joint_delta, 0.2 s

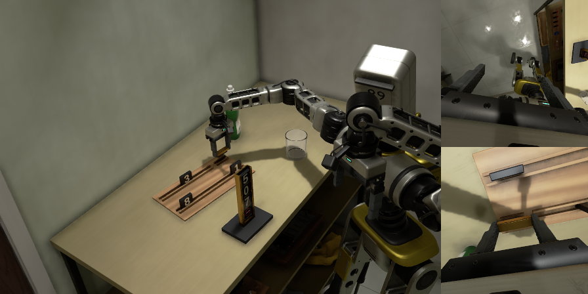R joints 103 96 -105 82 89 -87 -125, 316 -609 80, 1 0 -100, 94 35 1, 63. L joints -13 145 52 82 145 -115 37, 327 236 480, 0 0 -100, 0 -100 0, 110. Torso joints 467. Base. Camera 833 849 1158, -27 -78 -57, -92 39 -9

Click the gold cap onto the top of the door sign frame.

R584525502606487421573490
